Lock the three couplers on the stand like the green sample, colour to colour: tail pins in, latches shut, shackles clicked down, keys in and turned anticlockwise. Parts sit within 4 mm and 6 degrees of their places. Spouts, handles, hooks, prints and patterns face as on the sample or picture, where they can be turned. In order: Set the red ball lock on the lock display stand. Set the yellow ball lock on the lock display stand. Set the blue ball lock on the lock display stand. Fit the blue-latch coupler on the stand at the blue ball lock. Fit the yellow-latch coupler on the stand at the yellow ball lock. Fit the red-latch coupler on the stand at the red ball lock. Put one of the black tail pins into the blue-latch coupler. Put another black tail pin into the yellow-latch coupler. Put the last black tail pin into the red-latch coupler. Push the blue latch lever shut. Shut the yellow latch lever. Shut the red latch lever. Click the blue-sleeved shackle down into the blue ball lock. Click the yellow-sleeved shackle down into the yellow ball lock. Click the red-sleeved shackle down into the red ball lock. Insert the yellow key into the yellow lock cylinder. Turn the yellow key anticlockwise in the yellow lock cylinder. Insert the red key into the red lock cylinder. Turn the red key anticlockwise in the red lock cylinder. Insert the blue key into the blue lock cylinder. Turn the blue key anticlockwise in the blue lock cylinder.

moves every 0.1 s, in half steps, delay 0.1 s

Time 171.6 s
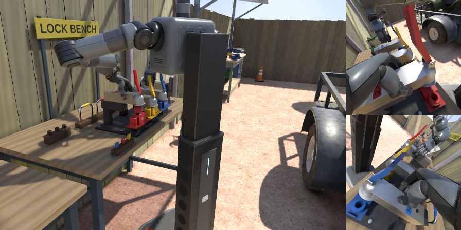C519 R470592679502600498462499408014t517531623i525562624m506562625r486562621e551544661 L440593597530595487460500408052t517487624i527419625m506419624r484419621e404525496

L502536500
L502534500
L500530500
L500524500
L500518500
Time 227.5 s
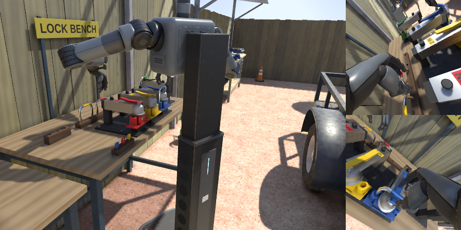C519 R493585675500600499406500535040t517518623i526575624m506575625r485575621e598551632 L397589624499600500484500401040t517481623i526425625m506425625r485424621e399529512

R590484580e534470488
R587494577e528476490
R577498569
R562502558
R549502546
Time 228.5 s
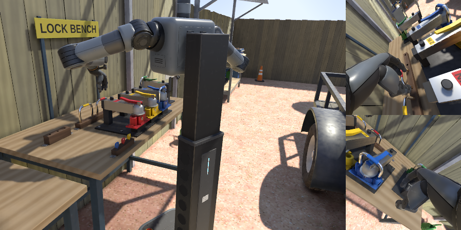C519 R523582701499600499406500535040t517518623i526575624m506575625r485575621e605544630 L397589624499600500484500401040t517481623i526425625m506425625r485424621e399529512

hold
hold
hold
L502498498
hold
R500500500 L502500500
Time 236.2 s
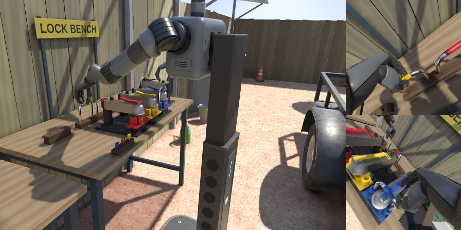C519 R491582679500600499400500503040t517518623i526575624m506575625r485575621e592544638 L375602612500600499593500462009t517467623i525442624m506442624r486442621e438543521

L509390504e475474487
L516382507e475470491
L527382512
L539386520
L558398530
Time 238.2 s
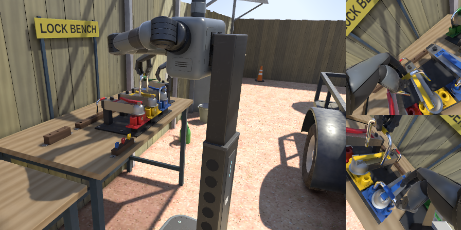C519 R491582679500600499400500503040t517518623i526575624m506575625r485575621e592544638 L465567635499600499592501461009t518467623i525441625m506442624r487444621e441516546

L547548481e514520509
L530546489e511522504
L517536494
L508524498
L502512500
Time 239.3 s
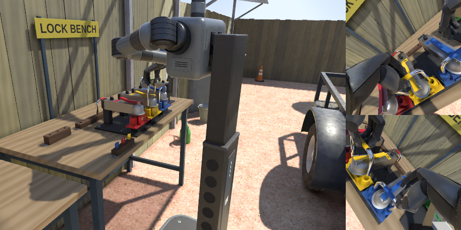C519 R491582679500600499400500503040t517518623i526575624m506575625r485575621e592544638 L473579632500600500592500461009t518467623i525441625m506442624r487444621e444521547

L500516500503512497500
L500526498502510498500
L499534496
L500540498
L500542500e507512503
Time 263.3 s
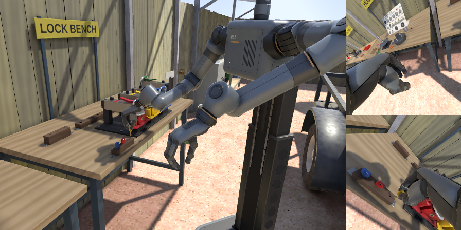C519 R454616550498598519405492531000t516539623i524555624m506555626r487547621e535566606 L511590412501600499597500525024t517473624i525433625m506433625r486433621e612498407

R557488573541468519500
R555500570543464519500e527464582
R551508564546464521500e521458573
R549512561546464521500
R548514557546464521500
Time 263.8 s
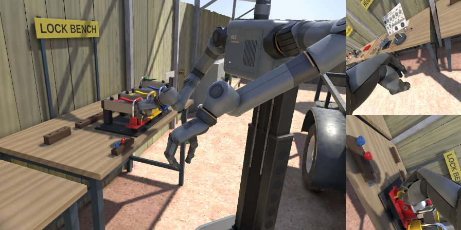C519 R469613571467578553406469487000t516539623i524555624m506555626r487547621e543557627 L511589413501600499597500524024t517473624i525433625m506433625r486433621e612497407

R548516557546464521500
R546518557546464521500
R544518560546464521500
R544518560544464521500e501462531
R545518562544464521500
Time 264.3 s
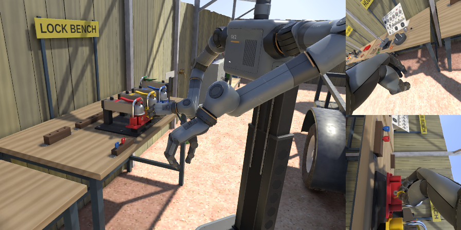C519 R479616585437546563422467446000t516539623i524555624m506555626r487547621e546546638 L511589413501600499597500525024t517473624i525433625m506433625r486433621e612498407

R541516565544464521500
R544520570546464521500
R546520576544466521500
R542518579541468519500
R536518580535472517500
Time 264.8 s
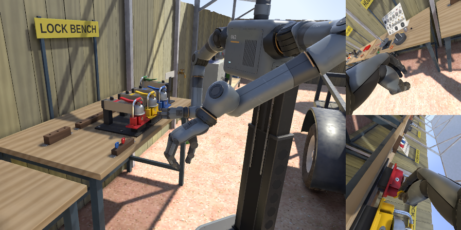C519 R491619603412507547452484414000t516539623i524555624m506555626r487547621e548539643 L511589413501600499597500525024t517473624i525433625m506433625r486433621e612498407

R530516579528476514500
R518514570523484511500
R503510561516490507500t506529486m500485492
R491506543507494503500
R485502524502498502500
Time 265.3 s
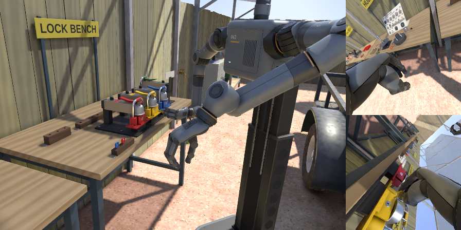C519 R496622622405489530469501405000t517538623i524555624m506554626r487547621e549538644 L511589413501600499597500525024t517473624i525433625m506433625r486433621e612498407

R488500511
hold
hold
hold
hold
hold
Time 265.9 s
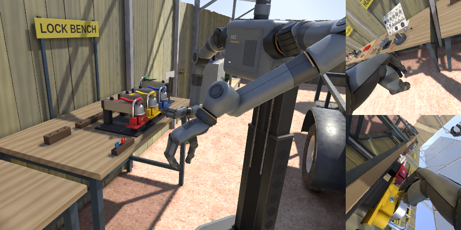C519 R494622624405488530470501405000t517538623i524555624m506554626r487547621e549538644 L511589413501600499597500525024t517473624i525433625m506433625r486433621e612498407

R496502501504502499500
R492502502508502500500
R487500505
R485500507
R485500505502500500500
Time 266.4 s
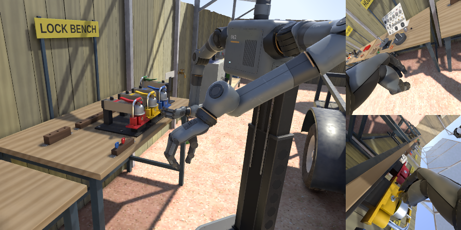C519 R491622625406487531469504405000t517538623i524555624m506554626r487547621e548538644 L511589413501600499597500525024t517473624i525433625m506433625r486433621e612498407

R489500505
R493500504
hold
hold
hold
R489500505
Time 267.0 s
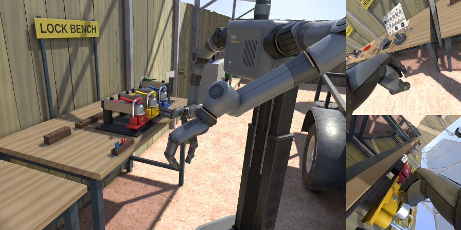C519 R490623625406487531469505405000t517538623i524555624m506554626r487547621e548538644 L511589413501600499597500525024t517473624i525433625m506433625r486433621e612498407

R476500510
R468500513
R468500513
R477498509
R481498508
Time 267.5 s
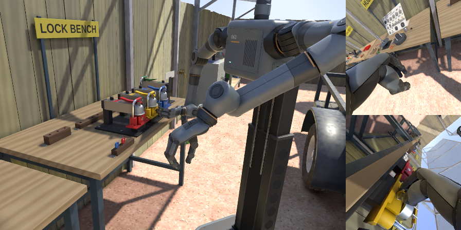C519 R485623627405487530469505405000t517539623i524555624m506554625r487547621e546538643 L511589412500600499597500524024t517473624i525433625m506433625r486433621e612498407

hold
hold
R493498506519502494500
R500498502540502485500
R503498503551500478500
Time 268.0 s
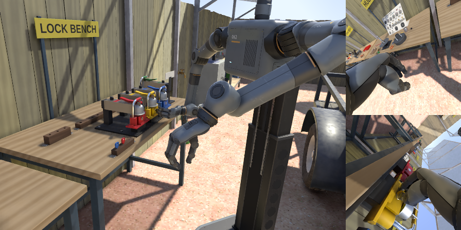C519 R486622627405488529469520407000t517538623i524555625m506554625r487547621e545534645 L511589413501600499597500525024t517473624i525433625m506433625r486433621e612498407

R503498503558500477500e479438515
R500496502566500473500
R500496502568500473500
R500496502570500472500t504528486i498480490
R500496502573500471500
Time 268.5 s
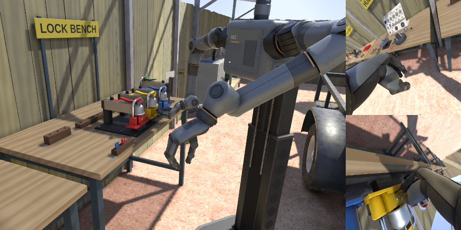C519 R486622627403495525479570432000t518538623i524556625m506553625r487547621e541518648 L511590412501600499597500525024t517473624i525433625m506433625r486433621e612498407

R500494500575500469500
R500494500573500469500
R500496500572498472500
R500496500570498472500
R500496498566500475500
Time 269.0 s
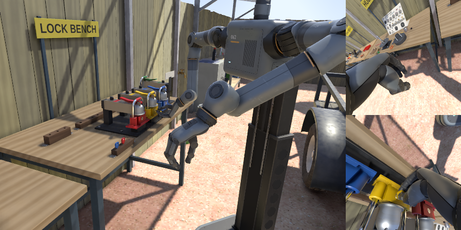C519 R486622628404507526507600499000t518539623i524556625m506553625r487547621e539515648 L511589413501600499597500525024t517473624i525433625m506433625r486433621e612498407

R500496498562500476500t503528487
R500496498557500479500e480534484
R502498498547500483500
R502498498528502490500
hold
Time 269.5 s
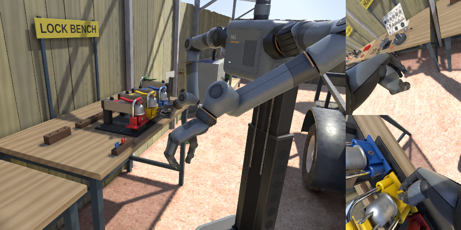C519 R486621627406512531524588540000t518538623i524555625m506553625r487547621e535522645 L510590413501600499597500525024t517473624i525433625m506433625r486433621e612498407

hold
R500500500478500511500
R500502500457500518500
R500502500449500522500
R500502500453498519500
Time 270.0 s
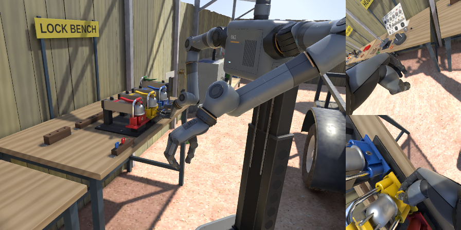C519 R486622627405509529515597518000t517538623i524555624m506553625r487547621e537518646 L511589413501600499597500525024t517473624i525433625m506433625r486433621e612498407

R500500500472498510500
R500500500491500504500
hold
hold
hold
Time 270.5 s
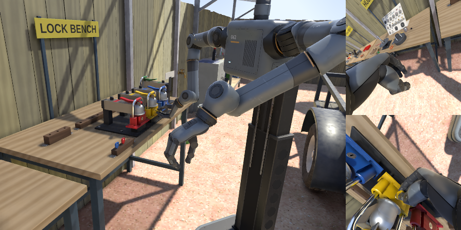C519 R486622627404508528510599506000t517538623i524555624m506553625r487547621e538516647 L511589413501600499597500525024t517473624i525433625m506433625r486433621e612498407

hold
hold
R502498498
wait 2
Rt502528487m500486492
hold
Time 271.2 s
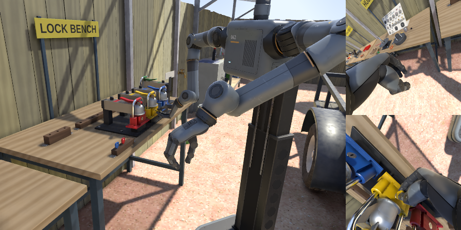C519 R486622627404508528510599506000t517538623i524555624m506553625r487547621e538516647 L510589413501600499597500525024t517473624i525433625m506433625r486433621e612498407

Rt501515495i499490496m500493496
R503500497t501500500i500501500m500499500
Rt501499500m500501500r500501500
Rt500499500i500502500m500501500r500502500
Rt500499499i500502499m500502499r500503500
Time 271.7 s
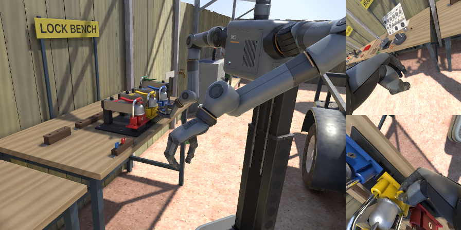C519 R486622627404508527510599506004t518536623i524557625m506555626r487548621e538516647 L511589413501600499597500525024t517473624i525433625m506433625r486433621e612498407

Rt500498499i500502499m500502499r500504500
Rt500491500i501508500m500510499r499512500
Rt500486501i501513501m500512499r499516500
R504500499t499488501i501512501m500513500r498520501
R513500495m500509500r499513500
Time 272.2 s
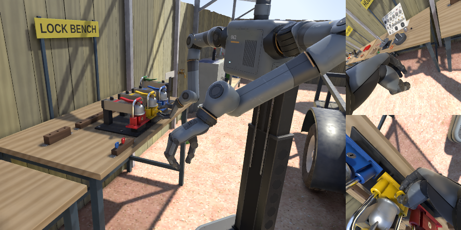C519 R486622627404508527510599506024t517526623i525567625m506565625r486562621e538516647 L511589413501600499597500525024t517473624i525433625m506433625r486433621e612498407

R521500491r499508500
R524500490t500499500
R519498494
hold
hold
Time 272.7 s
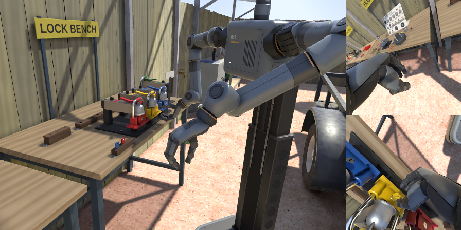C519 R491622625404508527510599506034t517521624i526572625m506572625r485573621e539517648 L511589413501600499597500525024t517473624i525433625m506433625r486433621e612498407

hold
R500500500
R503500497
R518500488496502501500
R529498475493508504500
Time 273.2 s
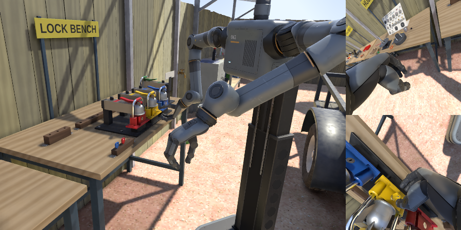C519 R493622624404508528509599505034t517521624i526572625m506572625r485573621e539517648 L511589413501600499597500525024t517473624i525433625m506433625r486433621e612498407

R526496451487516507500
R514492427479526509500
R496490417470534513500
R479488417465540516500
R470488423463544517500e488554474
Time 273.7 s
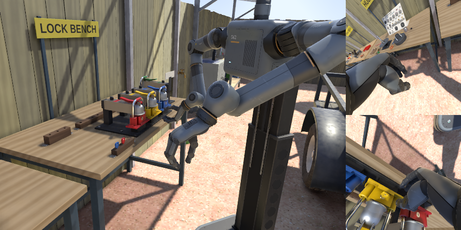C519 R495620609412507547499599485034t517521624i526572625m506572625r485573621e540529645 L511589413501600499597500525024t517473624i525433625m506433625r486433621e612498407

R466490430463544517500
R465490436463544517500
R466490442463544517500
R465488444461544517500
R464488449461544517500
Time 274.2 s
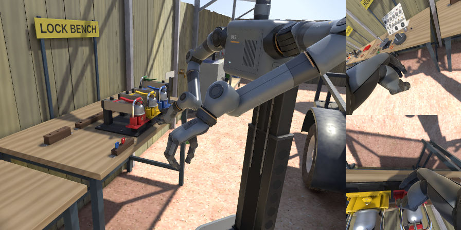C519 R486617590440518578468584456034t517521624i526572625m506572625r485573621e537543636 L511589413501600499597500525024t517473624i525433625m506433625r486433621e612498407

R464488449461544517500
R464490451461544517500
R465490455461544517500
R466488456461546517500
R466488456463544517500
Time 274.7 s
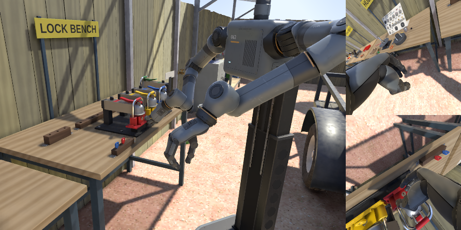C519 R478615579469539586438560450034t517521624i526572625m506572625r485573621e537554627 L511589413501600499597500525024t517473624i525433625m506433625r486433621e612498407

R466488456463544517500e493528461
R466488456461544517500
R466488456461544519500
R466488458463544519500
R466488456463544517500
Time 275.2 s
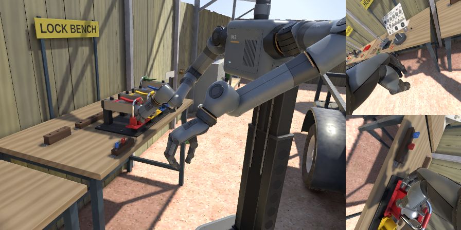C519 R469613567495566575411532466034t517521624i526572625m506572625r485573621e536562615 L511590413501600499597500525024t517473624i525433625m506433625r486433621e612498407

R466488456461544517500
R465490455461544517500
R463492453463544519500
R462492449463544519500
R461494445463542517500
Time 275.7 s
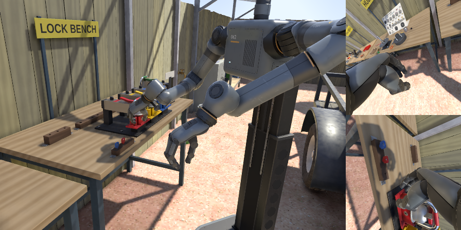C519 R460612553509588546400509500034t517521624i526572625m506572625r485573621e536568601 L511589413501600499597500525024t517473624i525433625m506433625r486433621e612498407

R459498444465540516500e488508445
R459504446471536515500e484502446
R461508447474530512500
R467516452479522509500
R475522461487514507500
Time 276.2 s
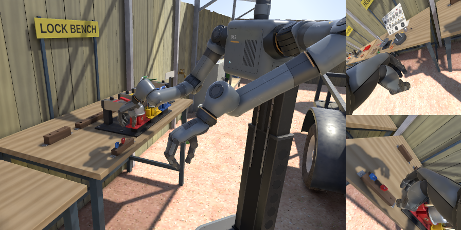C519 R449613537507599516406502533034t517521624i526572625m506572625r485573621e532569586 L511589413501600499597500525024t517473624i525433625m506433625r486433621e612498407

R484526475493508506500
R493524489
R497514497
hold
hold
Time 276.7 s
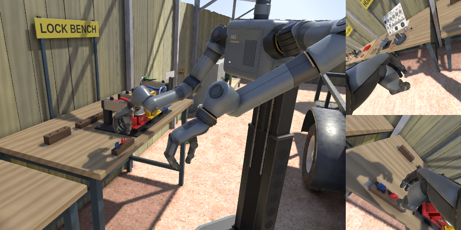C519 R446619532505599511407500538034t517521624i526572625m506572625r485573621e531569582 L511589413501600499597500525024t517473624i525433625m506433625r486433621e612498407

hold
hold
R500512500t500506500i499494500m500494500r501494500
R498526500
R498534500i499494500m500494500r501494500
R498534500t500504500i499494500m500494500r501494500
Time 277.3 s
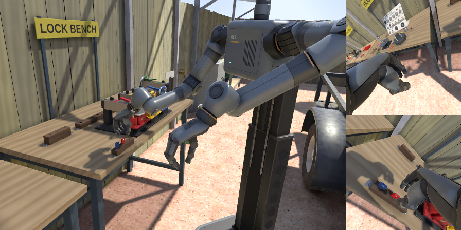C519 R446622532505599511407500537025t517526624i525567625m506567625r486568621e531569581 L511589413501600499597500525024t517473624i525433625m506433625r486433621e612498407

R498528500t500504500i499494500m500494500r501494500
R500522500498500500500t500504500i499494500m500494500r501494500
R500518500t500504500i499493500m500494500r501494499
R500514500t500505500i499494500m500494500r501494499
Rt500505500i499493500m500494500r501494500
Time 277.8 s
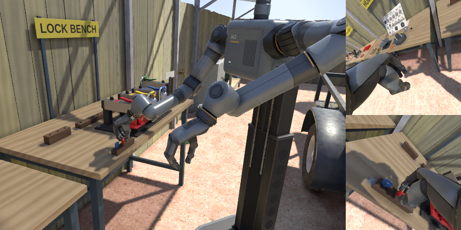C519 R445630532505599511407500537009t517532624i524557625m506558625r486558621e531569580 L511589413501600499597500525024t517473624i525433625m506433625r486433621e612498407

Rt500505500i499494499m500494499r500495500
Rt500505500i500498499m500495499r500495500
Rt500505499i499494498m500497499r500495500
Rt502518493i499487495m500495497r501494500
Rt504529487i498480492m500491495
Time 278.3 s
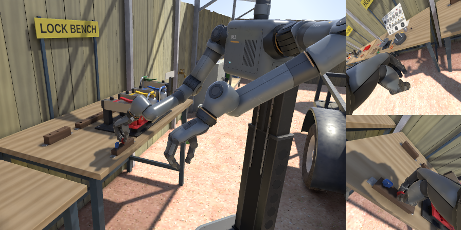C519 R445630532505599511407500537003t517536624i524554625m506554625r487551621e531569580 L511589413501600499597500525024t517473624i525433625m506433625r486433621e612498407

Rt504532484i498479490m500490494
Ri498478490m500488494
R502496500t505531485
R502478500
R505456503502500500500i498477489
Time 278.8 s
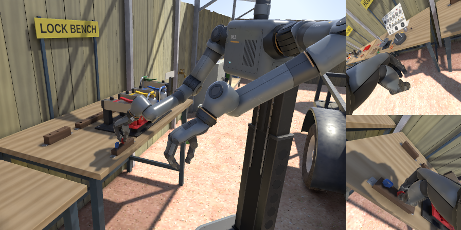C519 R445629532505599511407500537000t516538623i524554626m506555625r487547621e531569580 L510590413501600499597500525024t517473624i525433625m506433625r486433621e612498407

R513438511512492506500e500500529
R526434523523482511500
R537450539535472517500
R546476549543466519500
R546494549546462521500
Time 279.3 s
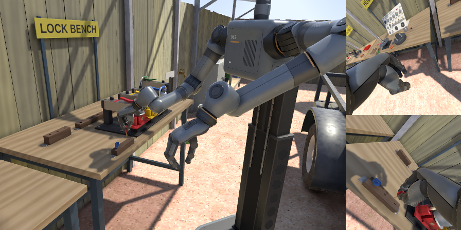C519 R451615539492595530403485521000t516538623i524553625m506555625r487547621e535570593 L511590412501600499597500525024t517473624i525433625m506433625r486433621e612498407

R545502545548462522500
R542508542548462522500
R540510540548462522500e507478566
R540512540548462522500e502472563
R540514540548462522500
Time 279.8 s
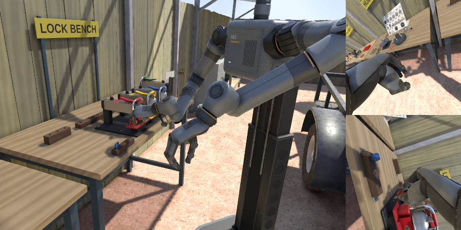C519 R461614552458569559409466474000t516538623i524553625m506555625r487547621e538565612 L511590413501600499597500524024t517473624i525433625m506433625r486433621e612498407

R538516543546462522500
R537516545546462522500
R539514545548462522500
R539516545548462522500t507530485i498478490m500487493
R540520550546462522500
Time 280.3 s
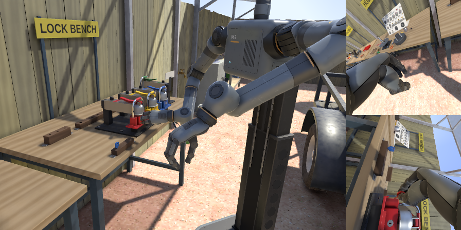C519 R471616563425529559434472430000t516538623i524553625m506555625r487547621e539557625 L511589413501600499597500525024t517473624i525433625m506433625r486433621e612498407

R539520553544464521500
R539522555541468519500e494470528
R535522554536472516500
R518520551527478512500
R503518549519484510500
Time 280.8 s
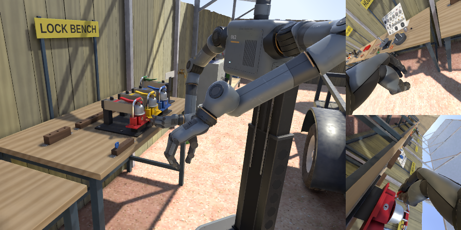C519 R481621576407495537464495407000t516538623i524553626m506555625r487547621e538549632 L511589413501600499597500525024t517473624i525433625m506433625r486433621e612498407

R488512538512490506500
R480504521
R484500510
R495500503500502500500
hold
